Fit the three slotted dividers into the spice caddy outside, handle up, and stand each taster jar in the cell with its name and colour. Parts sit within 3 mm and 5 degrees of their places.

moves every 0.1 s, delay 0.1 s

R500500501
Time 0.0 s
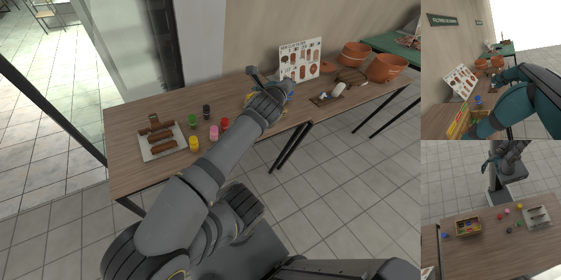C553 R545573359490550586597485520080t513490603i518589604m503590605e478567251

Rt500506501i500494501m500494500
R500499501t500511501i500489501m500488500
Rt500511501i500488501m500488500
Rt500512500i500489500m500488500
Rt500511500i500489500m500488500
Rt500505500i500498500m500498500
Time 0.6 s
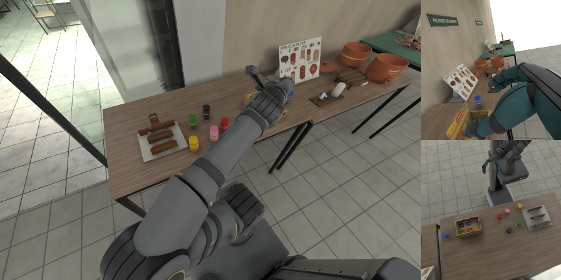C553 R545573359490550586597485520062t513502605i518576606m503577605e478567251

Rt501519498i500489499m500493499
Rt500504500i500497500m500497500
Rt501512499i500491499m500494499
R501500502t500495500i500502500m500499500
R501500503
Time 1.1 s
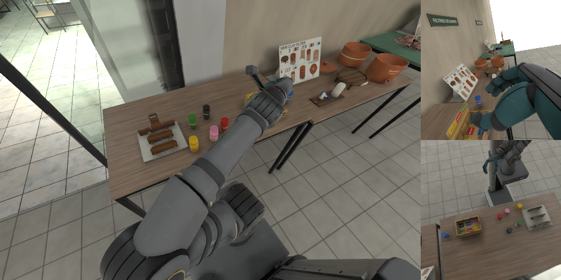C553 R545573359490550586597485520038t513516604i518566605m503568605e478567251

hold
hold
hold
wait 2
R501500502499499502500
R501501504498496504500e508492501
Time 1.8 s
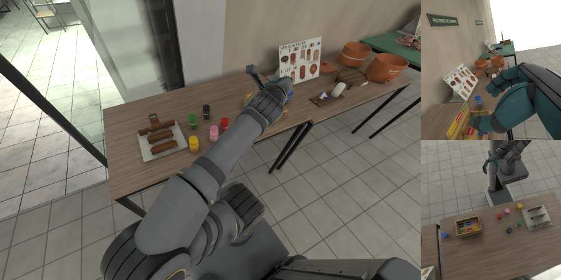C553 R545573360489550586597486520043t513511604i518568605m503567605e478566251

R503502506498493506500e515487503
R505502509497490509500e522481504
R507502511497487511500e529477507
R510502514497484512500e536473511
R505500521496480510500
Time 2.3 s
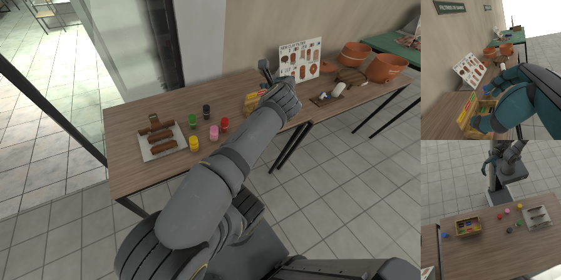C553 R547573362473550582594498533043t513511604i518568605m503568605e485561252

R486495536493474502500e550471519
R461491552490467493500e555473526
R440491562488462486500e555476535
R427495564487460482500e551480547
R417501563488459480500e543486557
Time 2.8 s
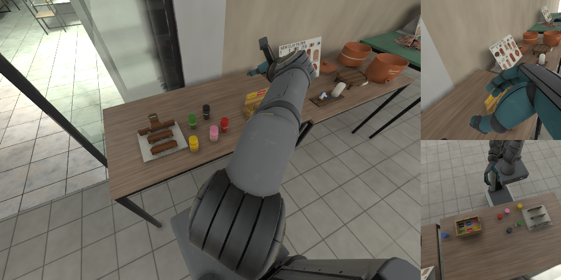C553 R534572379445562555572502569043t513511604i518568605m503568605e506549261

R408508560489459478500e530493566
R399514555491460477500
R392520547493461475500
R387525537496463475500e486514569
R386529526498466475500e472519563
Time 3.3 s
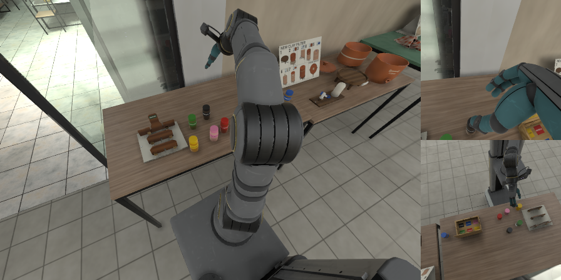C553 R494577399451586510520500598043t513511604i518568605m503568605e519546287

R386532515501468476500e460524553
R391533505503471477500
R398532496504474479500
R408529489505478482500
R421526485505481485500
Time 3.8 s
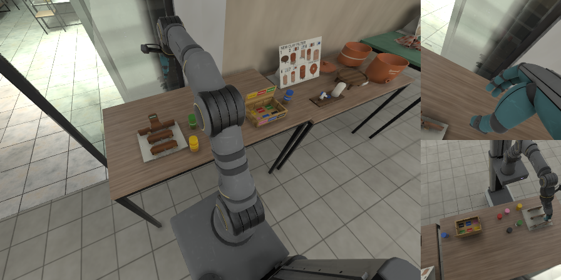C553 R449591402483598495476501597043t513511604i518568605m503568605e504556310

R436522484505485488500
R451517485504488490500
R466512489504492493500
R481506493
R492502497501498499500
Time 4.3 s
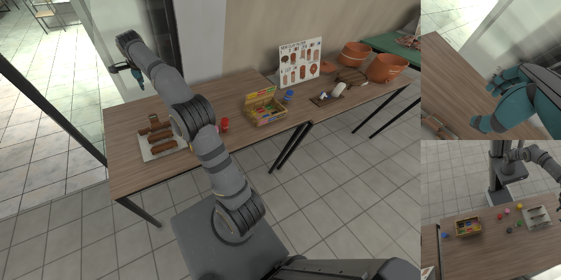C553 R426600396500600500457500590043t513511604i518568605m503568605e490565314

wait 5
R501499500
hold
hold
R501501500
R501506500e500505499
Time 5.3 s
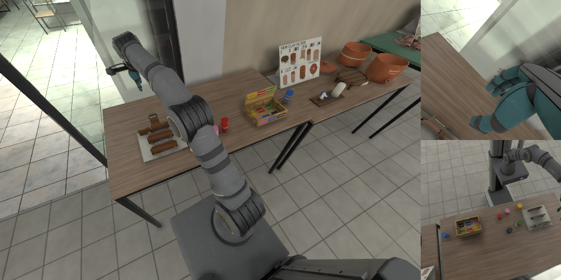C553 R425600396500600500456500590043t513511604i518568605m503568605e489566314

R501514500e499514499
R501523500e499522499
R501530500e500525499
R501531500e501526499
R501530500e501526499
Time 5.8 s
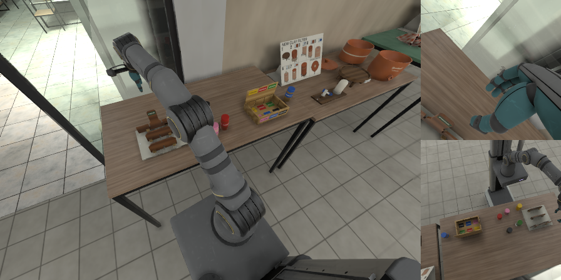C553 R426602398500600500458500591043t513511604i518568605m503568605e488566315

R500528501e500527500
R501526501e500526500
R500525501e500526500
R501525500e500525500
R501524500e500526500
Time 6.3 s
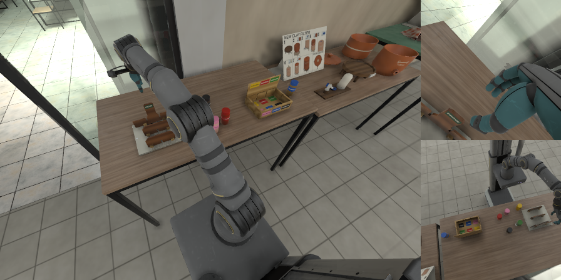C553 R424603398500600500457500590043t513511604i518568605m503568605e487566316

R501521500e500527500
R501513500e499522501
hold
hold
hold
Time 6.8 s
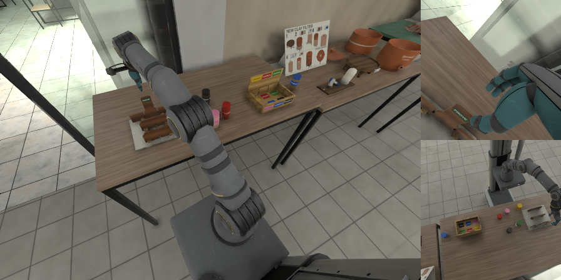C553 R426600397500600500457500590043t513511604i518568605m503568605e489566315

R500503501t500501500i500499500
R501513501t500505500i500495500m500495500
R501526502
R502536502500501500500t500505500i500495500
R501541502t500504500i500495500m500496500
R501538501i500495500m500496500
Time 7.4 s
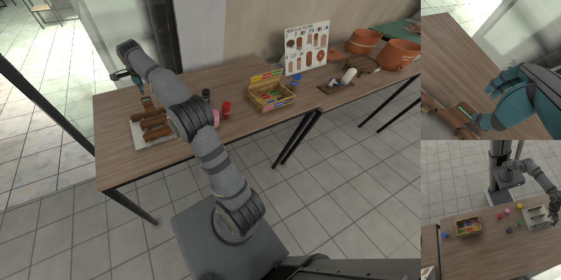C553 R426607398500600500457500590035t513516604i518563605m504563605e489566315

R501532501t499503500i500495500m500496500
R501521501t499503500i500495500m500496500
Rt500503500i500495500m500496500
Rt500503500i500495500m500496500
Rt500503500i500495500m500496500
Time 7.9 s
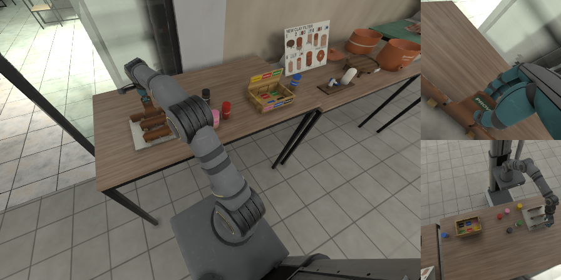C553 R426619398500600500458500591024t513520604i518556605m504557605e489566315

Rt500503500i500495500m500496500
Rt500504500i500495500m500496500
Rt500504500i500495500m500496500
Rt500504500i500495500m500496500
Rt500504500i500494500m500496500
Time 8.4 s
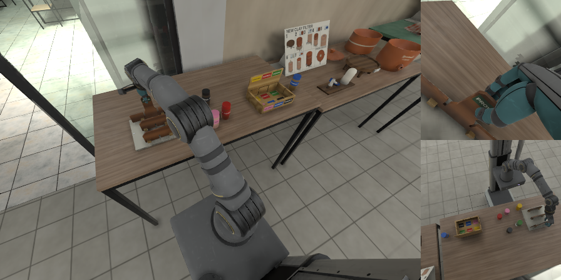C553 R426619398500600500458500591013t513524604i518548606m504551605e489566315

Rt500504500i500495499m500496500
Rt500504500i500496499m500496500
Rt500502500m500496500
Rt500499500i500499500m500495500
Rt500507498i499495498m500499499
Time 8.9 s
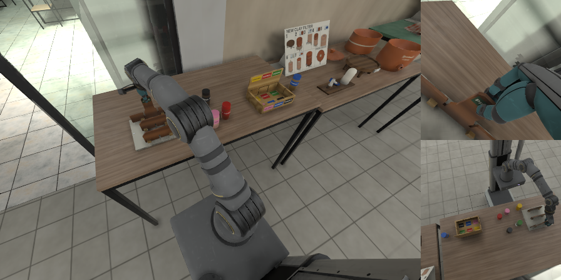C553 R426619398500600500458500591003t513528605i518544605m504546605e489566315

Rt502522491i498486493m500495496
Rt505534482i498478487m501492494
Rt505536479i497476486m501490494
hold
Ri497476485
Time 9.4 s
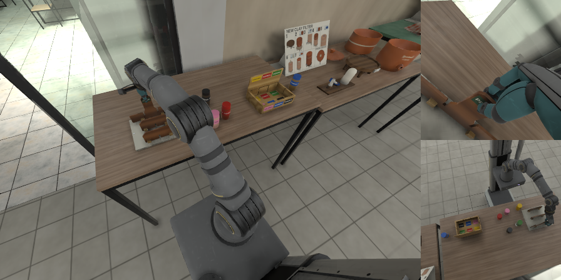C553 R426619398500600500458500591000t513531604i518542605m506543604e489566315

Rm497490495
Ri497475485
hold
hold
Rt507534480i497476485
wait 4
Rt505535479
hold
hold
hold
R501489500
R501477500
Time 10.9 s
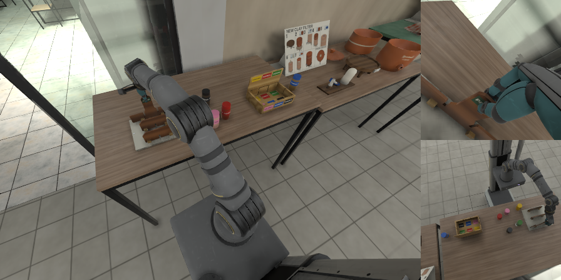C553 R426619398500600500458500591000t513531604i518542605m506543604e489566315

R500460500
R501450500
R506444501
R514444501
R530454502
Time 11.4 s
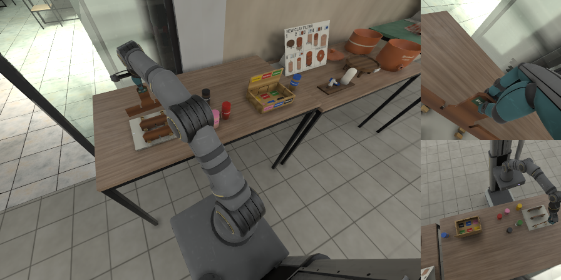C553 R426604398500600500458500591000t512531604i518541605m507543604e489566315

R544467503
R555482505
R557492505
R550498504
R538499503
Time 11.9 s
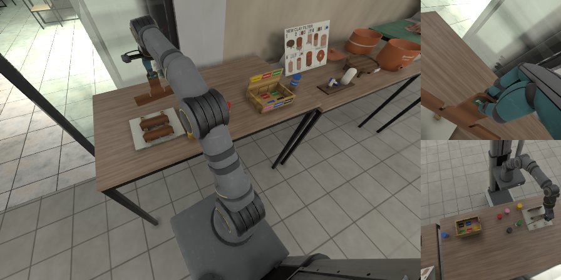C553 R443591400500600500458500591000t512531604i518541605m507544604e498559312

R523500502
hold
hold
hold
hold
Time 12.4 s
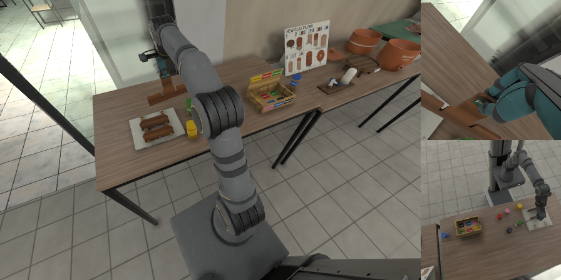C553 R454591401500600500458500591000t511531604i518541605m507544604e503555309

R500499500
hold
B500494499
B499483497
B497469494
B496458492
B495448490
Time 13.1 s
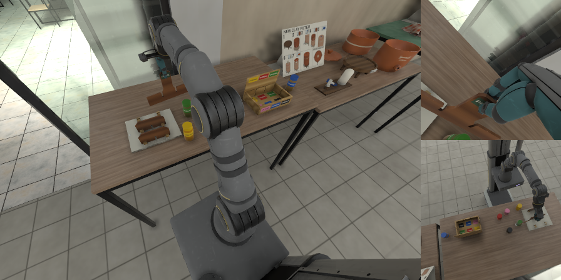C553 R458589395500600500457500590000t511531604i518541605m507544604e509554304

B495441488
B494435487
B494432487
B494432487
B495435487
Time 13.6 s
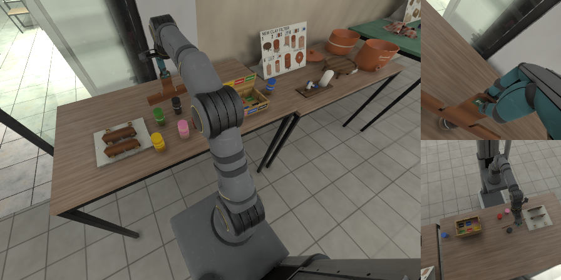C554 R455593403500600500458500591000t511531604i518541605m507544604e504558312

B495440488
B495448490
B496457492
B498469494
B499481496
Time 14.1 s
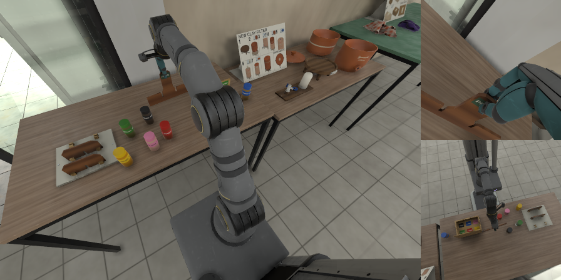C552 R460588406500600500456500590000t511531604i518541605m507544604e510553316

hold
hold
hold
R500500500
hold
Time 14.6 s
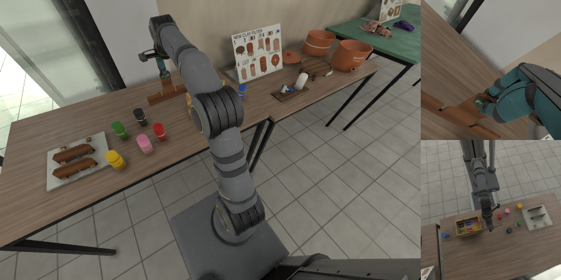C553 R447591397500600500456500590000t511531604i518541605m507544604e498556307

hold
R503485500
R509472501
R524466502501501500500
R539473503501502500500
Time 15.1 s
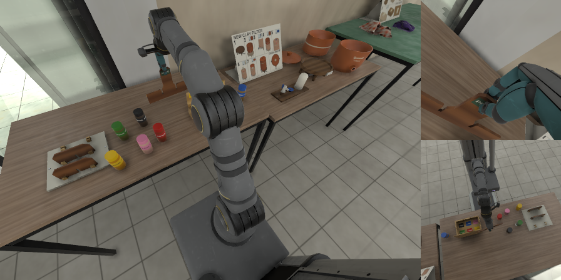C553 R449585397500600500457500590000t511531604i518541605m507544604e498556307

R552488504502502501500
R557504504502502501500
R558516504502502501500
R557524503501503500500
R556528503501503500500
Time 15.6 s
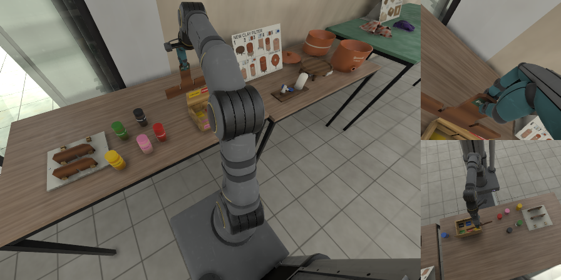C553 R470584399499600503459497591000t511531604i518541605m507544605e506552302

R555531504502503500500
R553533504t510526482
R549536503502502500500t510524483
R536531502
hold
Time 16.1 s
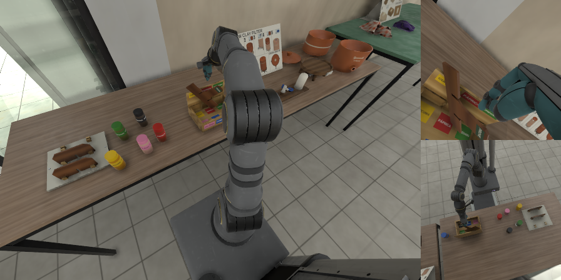C553 R493598401498600506462494592000t510542599i516531600m507546605e512549297

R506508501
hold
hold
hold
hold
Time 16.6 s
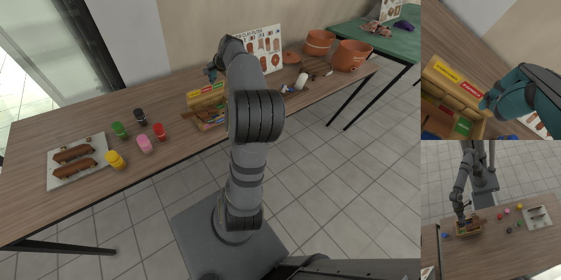C553 R496601401499600506463494593000t510542599i516531600m507546605e513549297

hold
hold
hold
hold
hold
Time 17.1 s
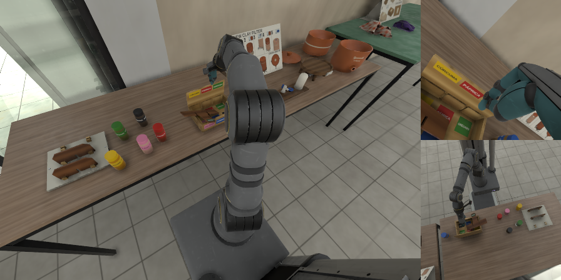C553 R496601401499600506463494593000t510542599i516531600m507546605e513549297

R501501499498503503500t505499501i500505501m497500498
R502502497496507507500t502481505i502523506m497510500
R503503494493511511500t501479504i503525506m498511500
R503504493492514514500m499510501
R503506492491515515500i501512502
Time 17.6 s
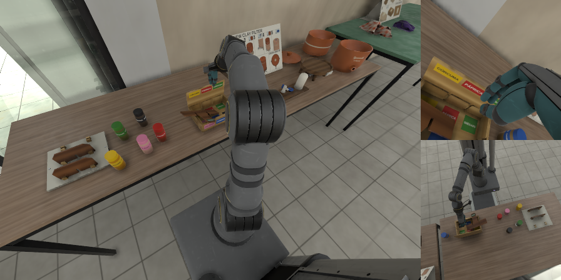C553 R496602400491600501471496596012t511528603i518550605m504555605e513549297

R503507492490516515500m499502500
R503506492490516515500t501499501
R503506492490516515500
R503506492490516515500
R503506492490517515500t501500500i499500499
